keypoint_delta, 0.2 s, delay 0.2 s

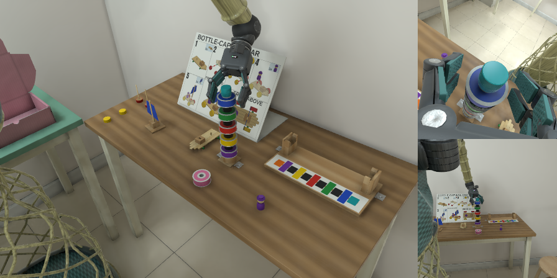R 14 483 820, -32 59 -74, -92 -1 38, 80. Camera 721, -5 61 79, 100 7 0

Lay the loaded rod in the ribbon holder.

R477575517552467491538468443
